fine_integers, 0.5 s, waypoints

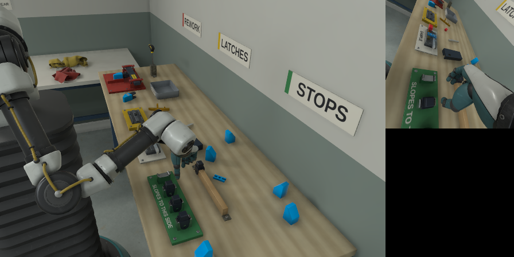R 417 -293 88, -2 1 -100, 60 80 0, 44, tips 15 18 124, 24 77 125, 7 77 125, -10 40 66, -22 39 59. Base. Camera 81 -967 710, 42 74 -52, 87 -48 2
41743,-29255,8776,-9820,-29621,-78,4411,1528,1757,12391,2406,7677,12485,659,7658,12483,-983,4017,6610,-2165,3890,5949,0,0,0

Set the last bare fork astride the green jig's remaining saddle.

49806,-26081,8323,-21121,-23254,20,4397,1541,1733,12392,2404,7684,12482,657,7665,12479,-989,4019,6582,-2126,3940,5913,9,-25,0
